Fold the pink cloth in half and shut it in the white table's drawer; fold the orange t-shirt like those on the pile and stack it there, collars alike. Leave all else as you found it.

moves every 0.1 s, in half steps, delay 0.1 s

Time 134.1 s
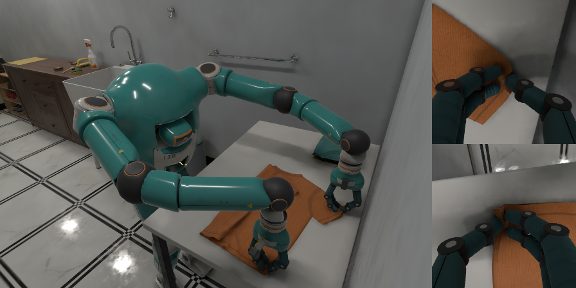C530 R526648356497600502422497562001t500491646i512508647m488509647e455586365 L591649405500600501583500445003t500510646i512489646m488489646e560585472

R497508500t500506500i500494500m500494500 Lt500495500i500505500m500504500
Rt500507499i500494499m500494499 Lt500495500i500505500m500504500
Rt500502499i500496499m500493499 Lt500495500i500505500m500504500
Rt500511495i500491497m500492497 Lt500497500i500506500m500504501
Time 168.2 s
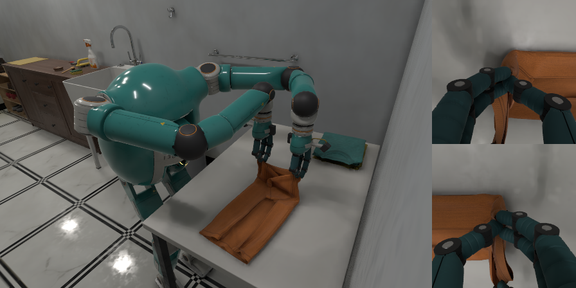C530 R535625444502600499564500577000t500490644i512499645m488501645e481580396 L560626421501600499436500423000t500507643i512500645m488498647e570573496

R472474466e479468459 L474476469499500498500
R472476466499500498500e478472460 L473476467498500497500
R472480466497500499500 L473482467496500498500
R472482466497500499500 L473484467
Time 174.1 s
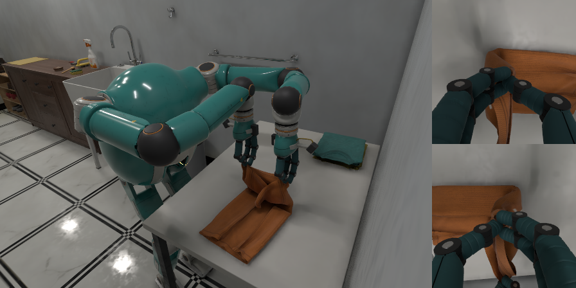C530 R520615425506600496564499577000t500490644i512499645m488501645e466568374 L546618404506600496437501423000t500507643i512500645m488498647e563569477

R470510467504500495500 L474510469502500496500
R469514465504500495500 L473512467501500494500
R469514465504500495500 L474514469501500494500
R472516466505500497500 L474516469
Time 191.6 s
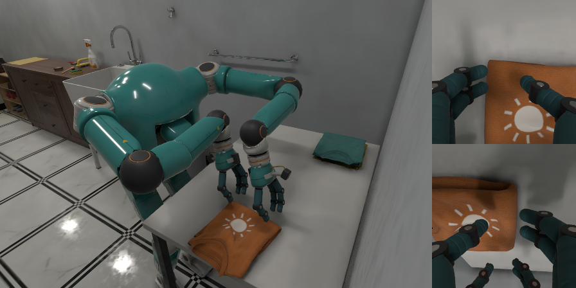C530 R509636410519594470564512576038t500472646i512527647m488527647e457580366 L534636389519593470436489424038t500528645i512473646m488473646e560576471

R500524500498498501500 L499524503497500502500
R500522500498498501500 L501524504
R500522500498500501500 L502526503498498501500
R500522500498500501500 L501524502
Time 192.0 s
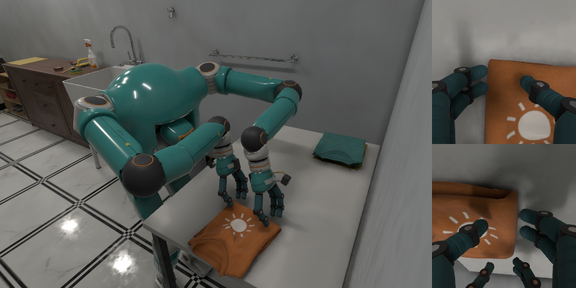C530 R509641410518593469563513577038t500472646i512527647m488527647e457583367 L534641390518593469437487424038t500528645i512473646m488473646e561579472

R500518500498500501500 L500518500498500501500
R500512500 L500512500
L501506502
hold
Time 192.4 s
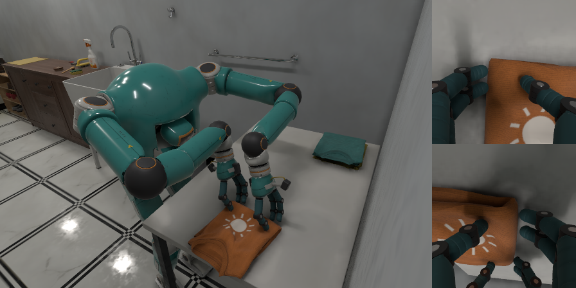C530 R509645410517593468563515576038t500472646i512527647m488527647e458585367 L534645390518593468437486424038t500528645i512473646m488473646e561582473

hold
hold
R499502498 L500502500
R501506497 L502506499
R502510499 L501508497
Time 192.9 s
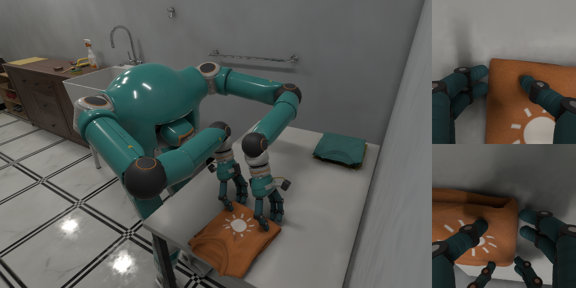C530 R509645410517593468563515576038t500472646i512527647m488527647e458585367 L535646390518593468437486424038t500528645i512473646m488473646e561582473

R502510499 L499508498
R500508500 L500508500
R500506500 L502508499
R502506499
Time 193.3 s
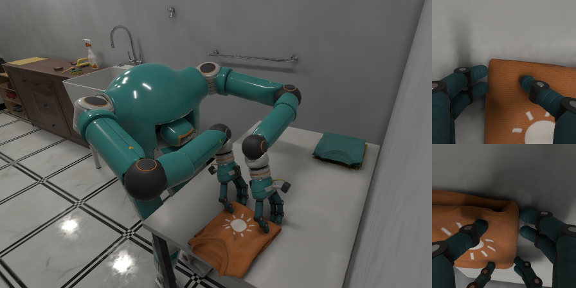C530 R510647409518593468563515576038t500472646i512526647m488527647e458586367 L535648390518593468437486424038t500528645i512473646m488473646e561583473

R501506497i500501500 L500504500
L500504500m500499501
R499504498i500502501
Ri500502501 L499504498
hold
Ri500503501
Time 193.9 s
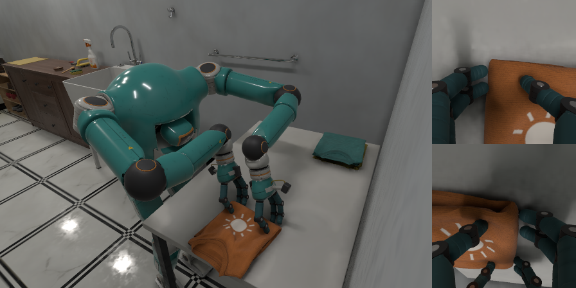C530 R510647409518593468563514576038t500472646i512526646m488527647e458586367 L535648390518593468437486424038t500528645i512473646m488474646e560583472

L500504500498500501500m500499501
hold
hold
R499506498502500499500t500505500i500497501m500495500 L502506499503500498500t500496501i500504501m500504501
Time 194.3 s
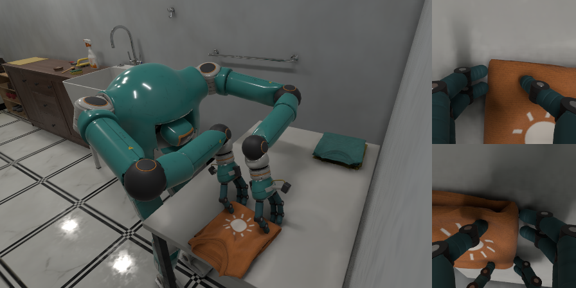C530 R510647409518593468563514576038t500472646i512526646m488527647e458586367 L535648390518593468437486424038t500528645i512473646m488473646e561583473

R500508500508500494500i500496501 L503508501508500494500i500504500
R501508502508500494500t500506500m500495500 L501506502507500493500t500496500i500505500m500504500
R501506502t500506500i500496501m500495500 L501506502505500497500t500494500i500505500m500504501
R501504502500500500500t500506500i500495500m500495500 L502504503502500499500t500494499i500505500m500505500
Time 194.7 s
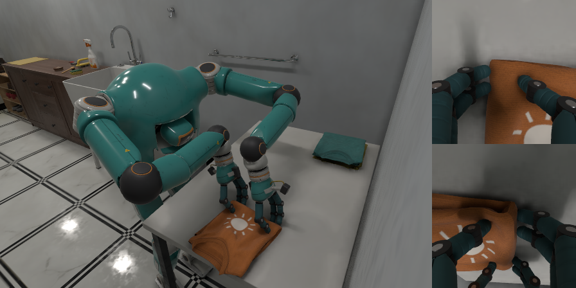C530 R510648410521594472563509577029t500476646i512522646m488522647e455587366 L535648390522593472437492423031t500525646i512477647m488477646e559583470

R502504503t500506500i500495500m500495500 L503504505i500505500
R502506503500500500500t500506500i500495500m500495500 Lt500494500i500505500m500505500
R502506503t500506499i500495500m500495500 L502504503i500505500m500505500
Rt500507499i500495500m500495500 L503504505t500495500i500505500
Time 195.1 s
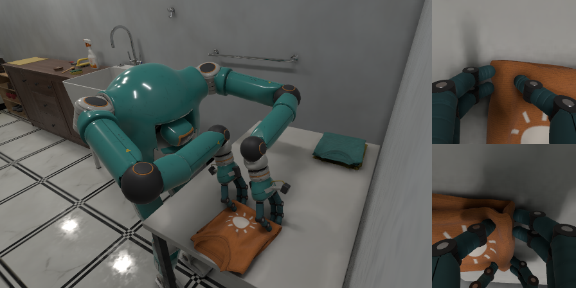C530 R511648411521594472564508577018t500482646i512518646m488516647e456588366 L536648391522594472437492423020t500520646i512483647m488481647e560583471

R502506503t500507499i500495500m500494500 L505506504t500494500i500505500m500505500
Ri500495500m500494500 Lt500493499i500505500m500505500
R501504502t500501499i500495500m500494499 L501504502t500498499i500506500m500505500
Ri500495500m500493499 Lt500500499i500506500m500505500
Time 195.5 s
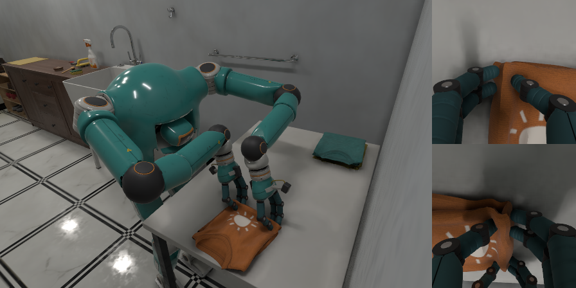C530 R511648411521594472564508577012t500485646i512515647m488513648e456588367 L536648391522594472437492423013t500516646i512487647m488485647e560583472

R500506500t500501499i500494500m500493499 Li500506499m500506499
Ri500494499m500493499 Li500506499m500506499
Rt500502499i500494499m500493499 Li500506500m500506500
Ri500493499m500493499 Li500506500
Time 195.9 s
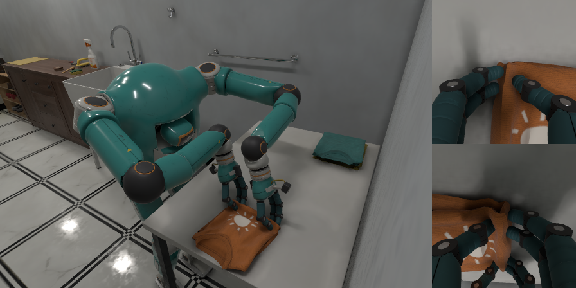C530 R511648412521594472564508577011t500482646i512512647m488508648e457588367 L536648392522594472437492423011t500519646i512492647m488488647e560583472

R499504498m500493499 Li500506500m500506500
Rt500502500i500494500m500493499 Li500506499m500507499
Rt500502499i500493499 L499504498m500507499
Ri500493499m500496498 Lm500507499
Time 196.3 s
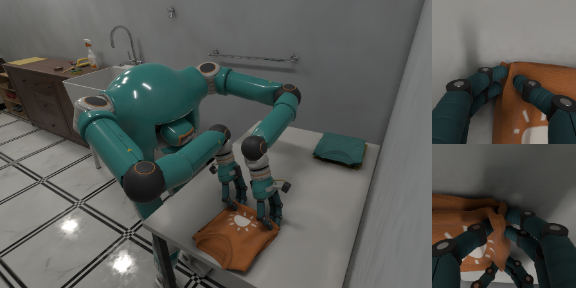C530 R511648412521594472563508577009t500481646i512509648m488505648e457588367 L536648392522594472437492423007t500519646i512497648m488492647e560582472

Ri500492499 Lm500507499
Rt500509497i500493497m500492496 Lt500492497i500507497m500506497
Rt500522490i500484491m500482491 Lt500479491i500517491m500515492
Rt500533482i500476485m500474485 Lt500468482i500525484m500524485
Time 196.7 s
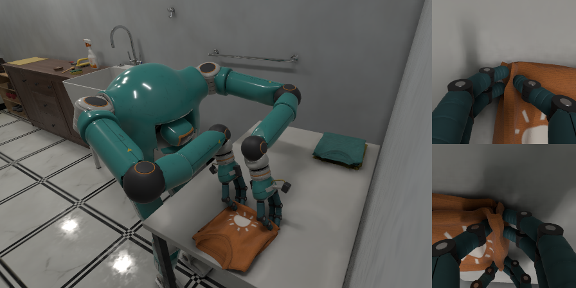C530 R511648411521594472564508577007t500481646i512505648m488504647e457588367 L536648392522594472437492423004t500519646i512498647m488496647e560583472

Rt500535480i500475484m500473483 Lt500466480i500526483m500525484
Lm500524485
Rm500473484 Lt500467481
R499502498 L500498500
R499498498 L498494501
R497490499502500499500 L499490498502500499500
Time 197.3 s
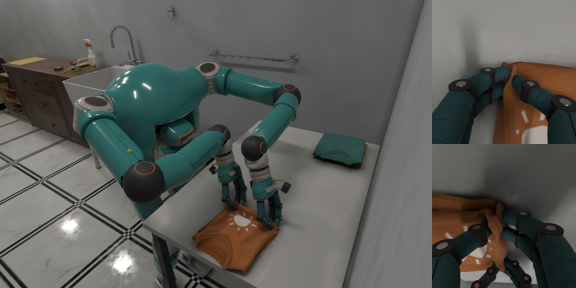C530 R511648411521594472564508577003t500483645i512504646m488502646e456587367 L536648392522594472437492423001t500517645i512499646m488498646e560582472

R497484499 L498484497
R498476497502500499500t500529485i500480488m500477487 L497476495502500499500
R498470497503500498500t500523489i500484491m500481490 L498470497503500498500
R497466495503500498500t500518493i500489494m500486493 L497464495503502498500
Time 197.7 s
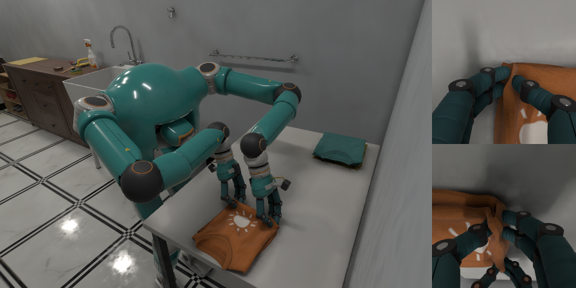C530 R511644411522594473564507577003t500483645i512504646m488502647e456586366 L536645391522594473437493423001t500517645i512499646m488498646e560581471

R496462493502500496500t500517494i500489495 L496460493503502498500
R494458492502500496500t500517493 L493458493503500498500
R492456488 L493456490
R491456487502500499500i500488494 L491456487502500496500
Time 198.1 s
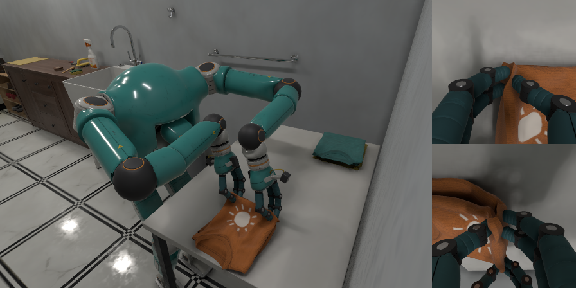C530 R510636410525594475564504577004t500482646i512505647m488502647e453582363 L535636390524594475436496423001t500517645i512499646m488498646e559576468

R491456487 L491456487
R490456485502500499500 L488456486
R490456485 L490456485502500499500
R490458485501500497500 L490456485
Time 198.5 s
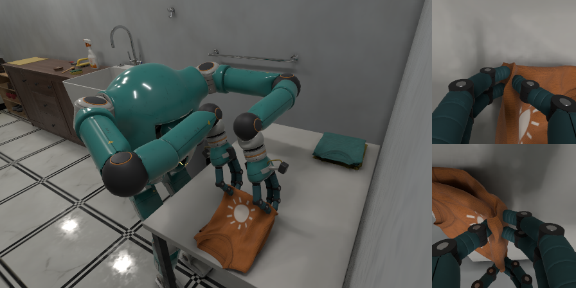C530 R508626407526594476564502577004t500482645i512505647m488502647e450576360 L533627387525594476436498423001t500517645i512499646m488498646e557570465

R490458485 L490456485501500497500
R491456487 L491456487
R493456490502500499500 L492456488501500497500
R495456489 L494456492
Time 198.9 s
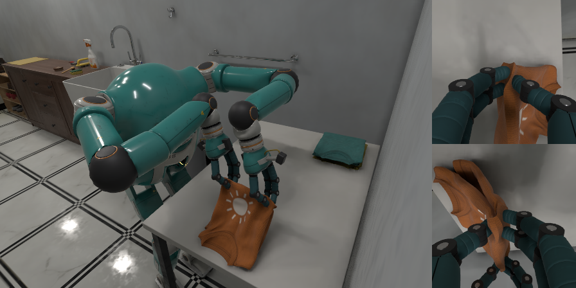C530 R506617404527593477564501577004t500482645i512505647m488502647e446571358 L531617384527594477436499423001t500517645i512499646m488498646e554565461

R496454491e492466498 L496454491
R496454491e490454500 L497454492
R497454492497500499500e488444501 L497454492
R499454491e488454501 L497454492499500498500
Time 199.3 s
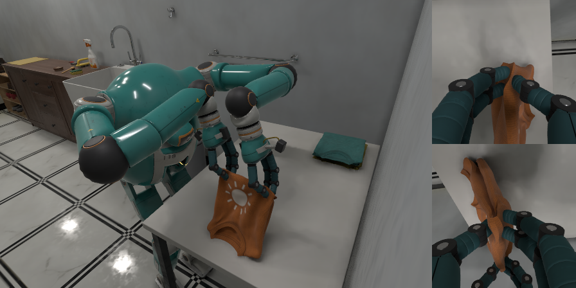C530 R505607402528593477563500577004t500482645i512505647m488502647e444564357 L530607382527593477436500423001t500517645i512499646m488498646e551560459

R499456491e488464501 L499454491
R499456491e491474501 L499456491
R500458493e493480500 L500458493
R501462494e498482504 L501462494499500498500
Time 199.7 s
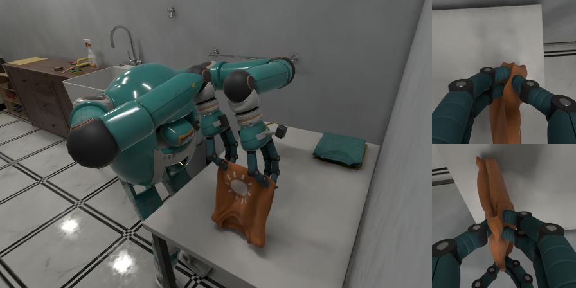C530 R504597400528593476563501577004t500482645i512505647m488502647e441555357 L529597380528593477436500423001t500517645i512499646m488498646e549555458

R502468496500502500500e497482502 L502468496
R502472496e495478503 L501474497
R501482497e492476503 L501482497
R501486497499500498500e492476503 L501484497
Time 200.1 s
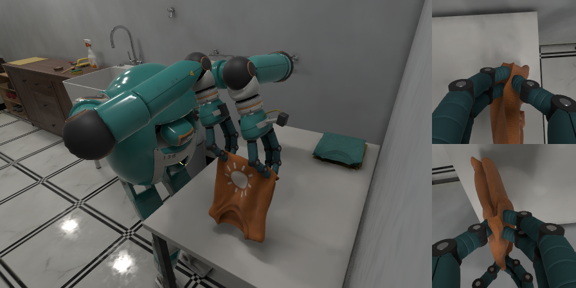C530 R505590399528593476564500577004t500482645i512505647m488502647e440551358 L530590379528593476436500423001t500517645i512499646m488498646e547551458

R502490499e494482502 L502490499
Re494490502
hold
L500502500
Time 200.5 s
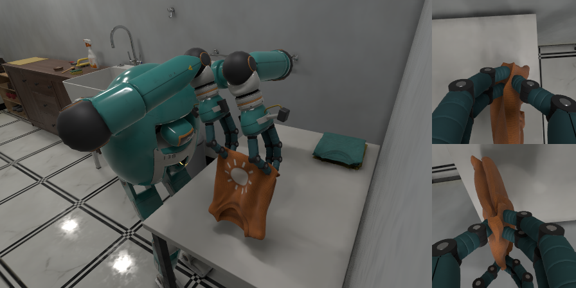C530 R505587399529593476564500577004t500482645i512505647m488502647e439547359 L530588379529593476436500423001t500517645i512499646m488498646e547550457

hold
hold
hold
hold
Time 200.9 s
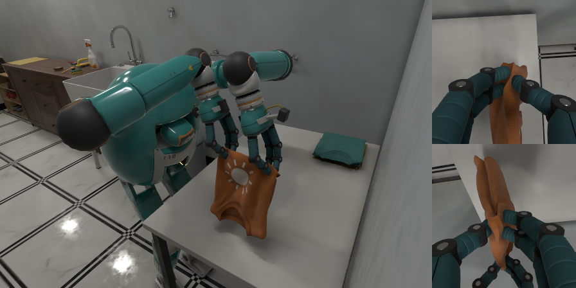C530 R505588399529593476564500577004t500482645i512505647m488502647e439547359 L530588379529593476436500423001t500517645i512499646m488498646e547550457

hold
hold
hold
hold
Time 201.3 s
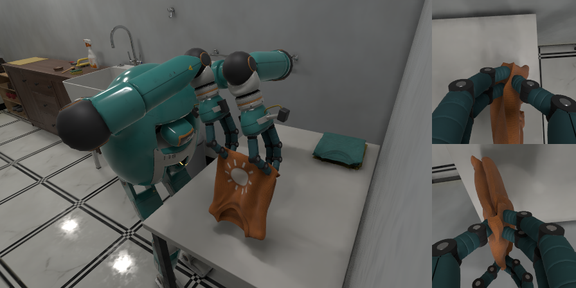C530 R505588399529593476564500577004t500482645i512505647m488502647e439547359 L530588379529593476436500423001t500517645i512499646m488498646e547550457

hold
hold
hold
hold
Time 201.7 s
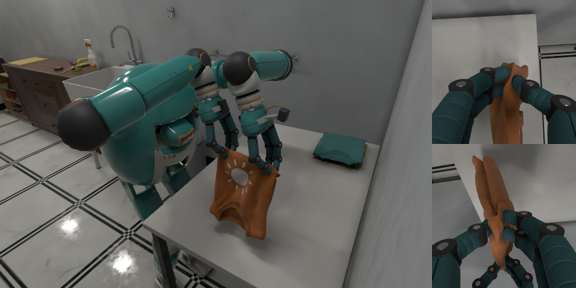C530 R505588399529593476564500577004t500482645i512505647m488502647e439547359 L530588379529593476436500423001t500517645i512499646m488498646e547550457

hold
hold
hold
hold
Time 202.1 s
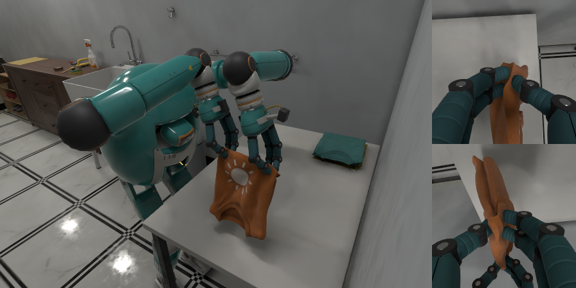C530 R505588399529593476564500577004t500482645i512505647m488502647e439547359 L530588379529593476436500423001t500517645i512499646m488498646e547550457

hold
B500502501
B500506503
B501510506
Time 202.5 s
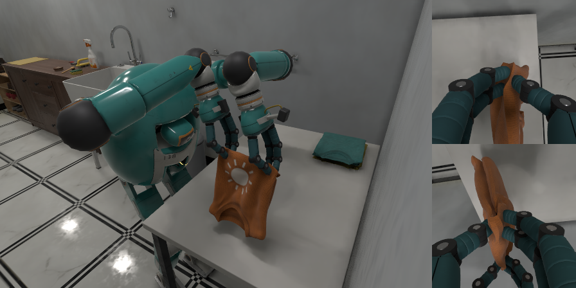C530 R505588399529593476564500577004t500482645i512505647m488502647e439547359 L530588379529593476436500423001t500517645i512499646m488498646e547550458

B501514509
B501518512
B501522514
B501526515
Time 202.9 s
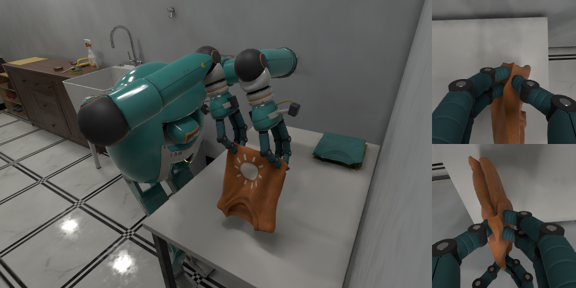C530 R513588406530593477562500579004t500482645i512505647m488503647e447547363 L538588387529593477438500421001t500516645i512499646m488498646e552550464

R501500502 B501529517
B501531519
B501533521
B501536522
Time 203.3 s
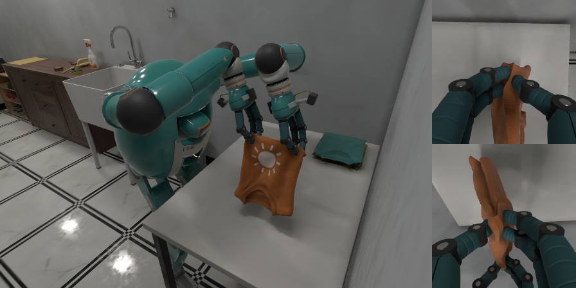C530 R526588419531593479557500582004t500482645i512505647m488503647e462547372 L553588401531593479442500418001t500516645i512499646m488497646e562550479

Rm500486493 B502537522
B502538523
B501538524
B501538524
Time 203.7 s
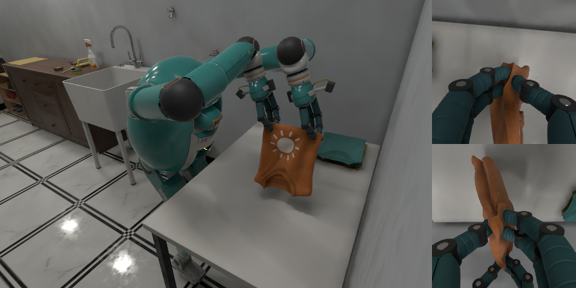C530 R542588436532593481552500586004t500482645i512505647m488503647e481547385 L570588420532593481448500415001t500516645i512499647m488497646e573550498

B502538523
B502537522
B501535521
L499500498500498500500 B501533520
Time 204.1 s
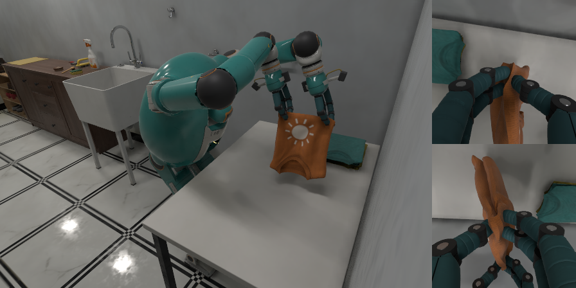C530 R559588457533593483545500589004t500482645i512505647m488503647e504547403 L588588444533593483455500411001t500516645i512499647m488497646e586550524

B501531519
B501528517
L500500500 B501524515
B501521513
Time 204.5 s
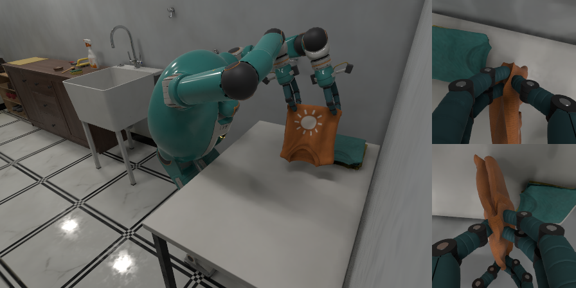C530 R568588471534593485541500591004t500482645i512505647m488503647e514547413 L597588458534593485460500409001t500516645i512499647m488497646e591550536

B501517510
B501513508
B501508505
B500504503
